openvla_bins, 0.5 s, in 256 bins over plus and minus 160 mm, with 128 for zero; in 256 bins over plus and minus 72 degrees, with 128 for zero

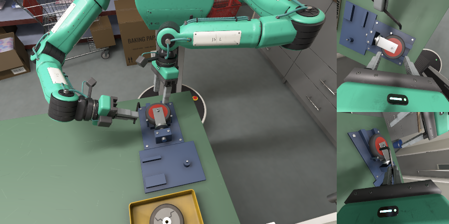R -114 13 664, 85 14 50, 50 -49 -71, 5. L -26 -65 723, -14 77 62, -44 -61 65, 66. Base. Camera 673, 1 -60 -80

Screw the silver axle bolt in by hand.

172 127 142 128 127 127 0 139 103 125 104 117 136 153 128 128 128
